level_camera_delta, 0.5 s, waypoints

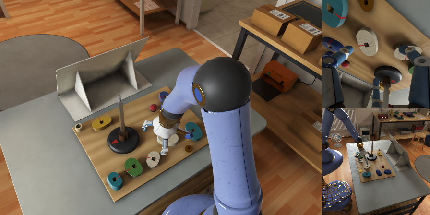R 48 779 549, -8 96 26, -79 10 -60, 116, tips 0 -66 147, 57 33 147, -57 33 147. Base. Camera 861, 5 74 67, 100 -6 0

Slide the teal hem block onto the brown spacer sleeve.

R671521584468523493501t500501500i500501500m500500500 B500500500
